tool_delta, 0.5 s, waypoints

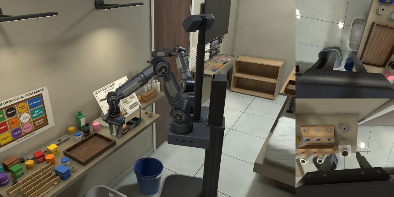R 64 810 2279, 0 100 0, 52 0 85, 72. L -203 786 1248, 0 100 0, -86 0 51, 55. Base. Camera 982, -1 41 91, 100 2 0

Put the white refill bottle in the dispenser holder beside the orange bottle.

R500501554500500498500 L500500500 B500500500
